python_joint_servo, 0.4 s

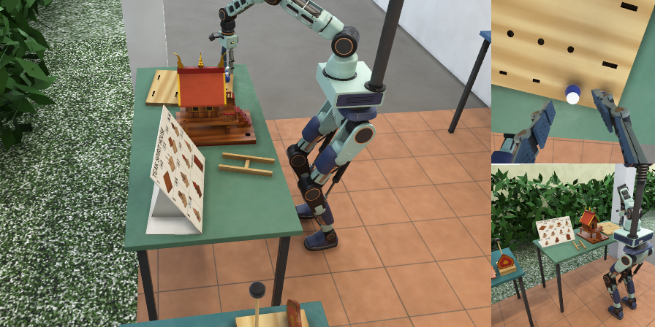R joints 27 59 -27 75 29 53 -80, 476 -406 845, 0 0 -100, 35 -94 0, 64. Torso joints 375. Base. Camera 740 1666 1903, -14 -76 -63, -99 15 4
arm.servo_j([0.467, 1.022, -0.464, 1.310, 0.500, 0.929, -1.397])
arm.gripper.move(0.064)
torso.move(0.375)
base.move(0.000, 0.000, 0.000)

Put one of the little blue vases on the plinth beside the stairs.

arm.servo_j([0.472, 1.040, -0.454, 1.306, 0.502, 0.910, -1.405])
arm.gripper.move(0.052)
